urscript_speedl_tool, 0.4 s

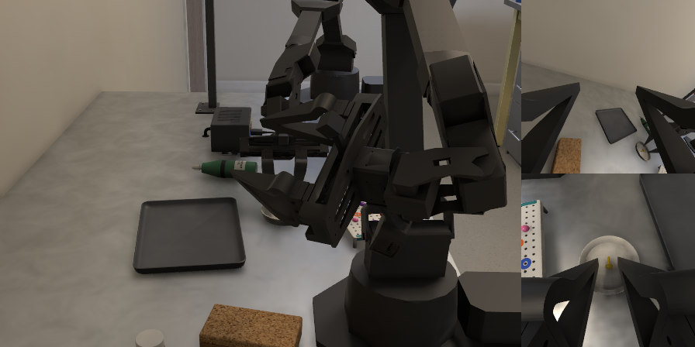R 41 451 900, 0 77 -64, -100 -1 0, 23. L -1 217 535, -87 7 49, 41 -46 79, 66. Camera 479, 0 41 91, 100 0 0

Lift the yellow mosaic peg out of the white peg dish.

speedl(in_tool([-0.010, 0.001, 0.020, 0.00, 0.02, 0.00]), a=5) # right
rq_move(168) # right
speedl(in_tool([0.000, 0.000, 0.000, 0.00, 0.00, 0.00]), a=5) # left
rq_move(0) # left
